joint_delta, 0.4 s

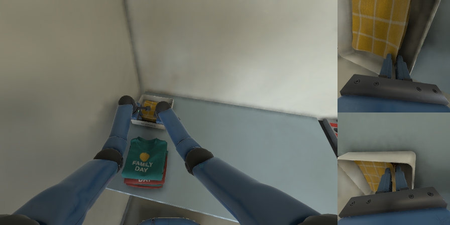R joints -25 40 48 -6 -64 -54, 693 47 58, 40 9 -91, -91 18 -38, 15. L joints 0 36 55 7 -70 77, 722 184 57, 36 -12 -93, -91 19 -38, 15. Torso joints 682. Base. Head 0 50. Camera 108 0 823, 64 0 -77, 0 -100 0

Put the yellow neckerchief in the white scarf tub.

R495481580500439499500 L502483575499442506500 B500500500 E500500
